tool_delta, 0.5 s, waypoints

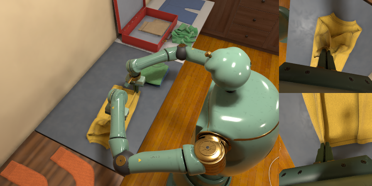R -8 1034 860, 6 100 -2, -95 7 32, 2. L -111 973 602, -10 99 3, -94 -10 33, 2. Base. Camera 1862, 1 78 63, 100 -1 0

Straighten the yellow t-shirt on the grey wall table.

R500512501505501500498 L500536513500500500498
